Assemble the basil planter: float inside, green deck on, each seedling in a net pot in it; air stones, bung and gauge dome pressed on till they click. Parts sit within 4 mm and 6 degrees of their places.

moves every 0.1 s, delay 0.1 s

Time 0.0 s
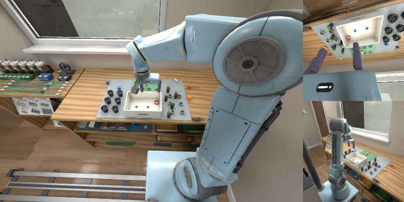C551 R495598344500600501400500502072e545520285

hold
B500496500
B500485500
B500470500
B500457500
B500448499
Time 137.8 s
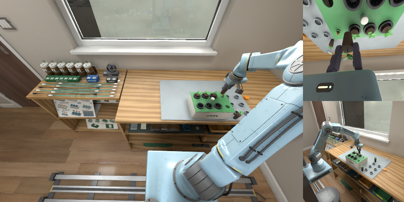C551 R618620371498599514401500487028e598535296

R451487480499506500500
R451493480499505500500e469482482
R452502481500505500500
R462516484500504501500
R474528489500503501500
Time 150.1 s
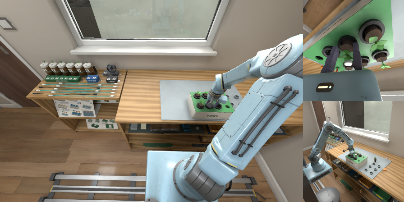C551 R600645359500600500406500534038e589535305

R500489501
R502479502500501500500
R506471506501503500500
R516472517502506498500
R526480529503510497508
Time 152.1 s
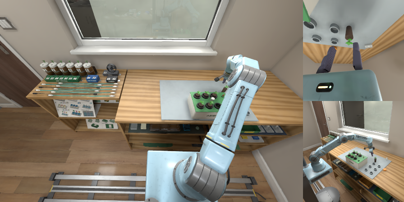C551 R650645412524596513450501586046e601573336

R500508500
hold
R500502500
hold
hold
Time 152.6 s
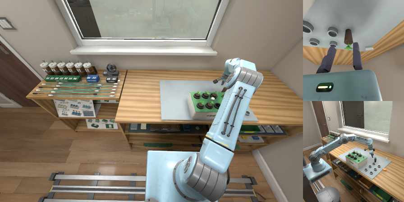C551 R651649412524596514450500587046e601575337

hold
R504503502
R510506504
R515513505
R517517506
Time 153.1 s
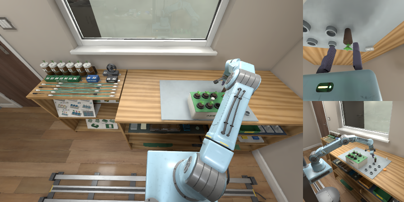C551 R653651414524596514450500587046e602579338

R514518505
R508517502
R504512500
R502508500
R501503500
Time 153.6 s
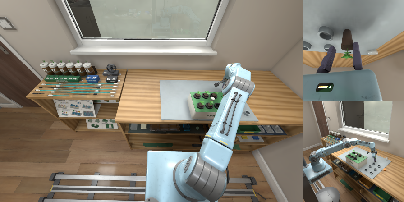C551 R659660415524596513450500587046e606590340

hold
R500501500500500500479
hold
hold
hold
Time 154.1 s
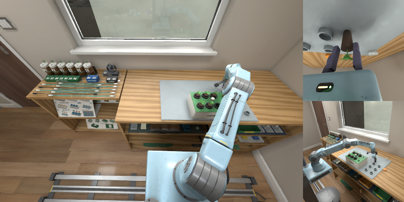C551 R659660415524596514450500587030e606590340

hold
hold
R500499500500500500495
hold
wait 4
R500495500
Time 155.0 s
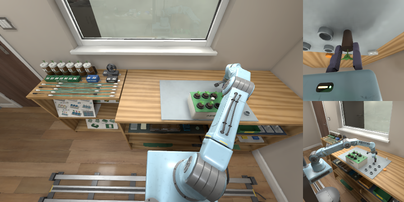C551 R659660415524596514450500587028e606590340

R500487500
R498475498
R496465495
R490458488e496460485
R485456480
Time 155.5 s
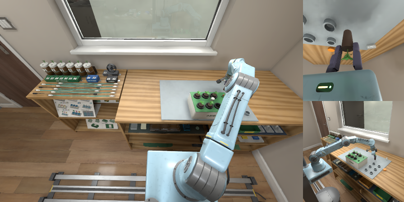C551 R657648413524596514450500587028e605583339

R479462473
R475471468
R473476464
R471477461
R469478460
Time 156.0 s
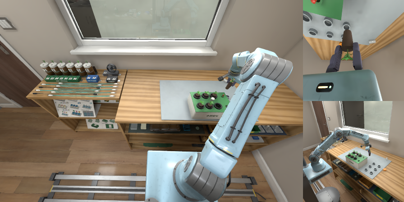C551 R645630397524596514450500587028e598555324

R469479461
R469478460
R469478460
R469483460
R468491460
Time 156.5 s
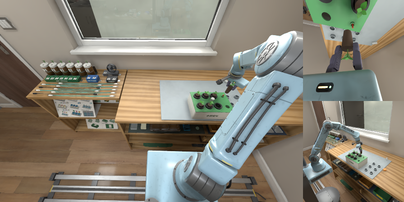C551 R628619375525596514450500587028e585533305

R473506466
R481522475
R490529486
R495526493
R498518497
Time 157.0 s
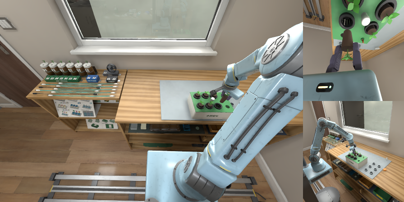C551 R617626361524596514450500587028e577526296

R500510500
R500504500
hold
R500500500
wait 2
R500506501
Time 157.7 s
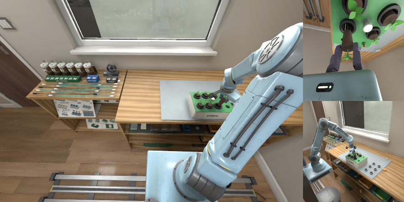C551 R617631360524596514450500587028e578528299

R500513501
R501521500e508508511
R500526500e509510514
R500525500
R500519500
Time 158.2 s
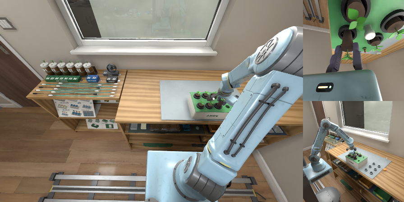C551 R617639361524596514450500587028e580531304

R500511500
R500507500
R500504499
hold
hold
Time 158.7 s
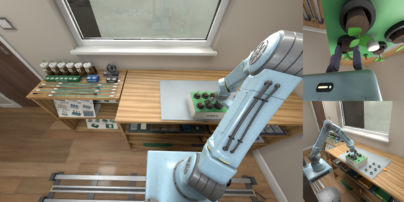C551 R617645361524596514450500587028e581533308

hold
R500500500500500500510
hold
hold
hold
R500500501
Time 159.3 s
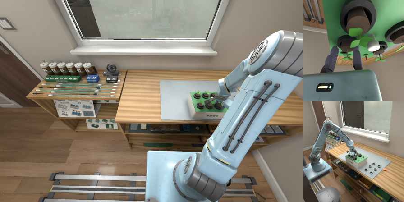C551 R617645361524596514450500587038e581533308

R499500502
R498498502
R498493500
R497485498
R496476497
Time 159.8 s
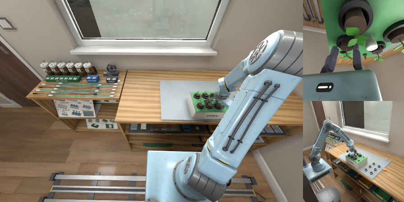C551 R616644361524596514450500587038e581533307

R496472498
R497473499
R499478500
R500485500
R500493500
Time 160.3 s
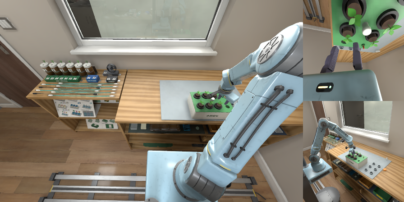C551 R615631360524596514450500587038e577527298

hold
hold
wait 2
B500499500
B500495500
B500486500
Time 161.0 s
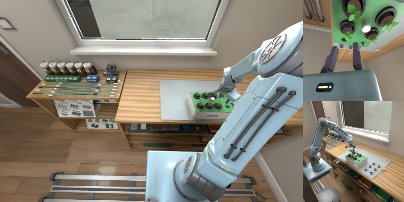C551 R615629360524596514450500587038e577527297

R501500500 B501476500
B501466500
B500458499
B500451499
B501445500
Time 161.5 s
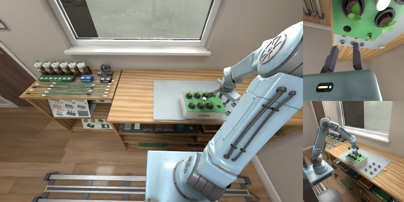C551 R615629360524596514450500587038e574527297

B501440500
B501437500
B501435499
B501434499
B501436499
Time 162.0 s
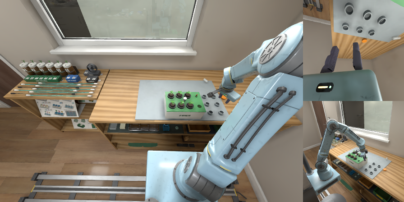C551 R615629360524596514450500587038e573527297

B501439500
B501443500
B500449500
B501455500
B501463500
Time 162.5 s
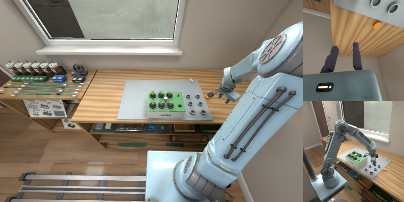C551 R615629360524596514450500587038e574527297

B500472499
B500482499
B500491500
hold
hold
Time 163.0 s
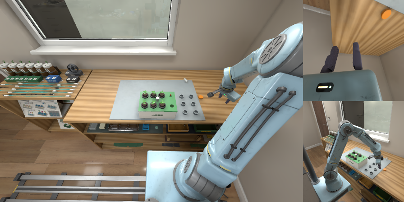C551 R615629360524596514450500587038e576527297

hold
hold
hold
R499502505500501500512
R497505512500501501500
R495509522499502502500
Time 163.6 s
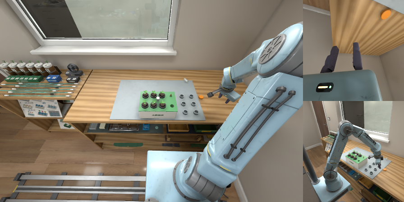C551 R615629361524596514451500587039e577527298

R493512532498504503500
R491516541498505504500
R489519546498505504500
R489521548498505504500
R489523547499505504500
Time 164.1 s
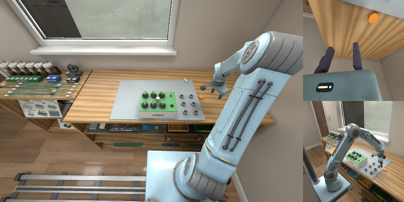C551 R610636379519598509457500590050e579537314

R491529542499505503500
R492535537499504503500
R494538526499503503500
R497538516e507529521
R498532509
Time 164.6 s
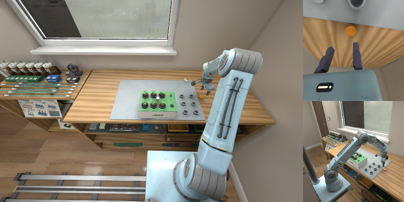C551 R606653400514599504465501594050e581556334

R499525504501501500500
R500515501
R500508500500500500500
R500503500
hold
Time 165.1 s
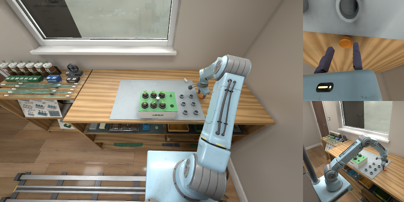C551 R605665403513599505466500594050e583564339

hold
R500500500
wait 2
R504503501
R507506501
R507510500
R505513499
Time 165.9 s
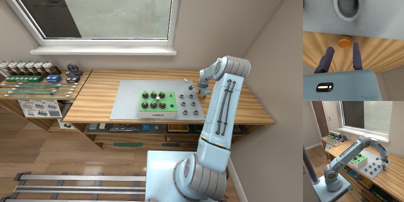C551 R607667403513599505466500594050e583565340

R503511498
R502507499
hold
R500501500
R500500499500500500478
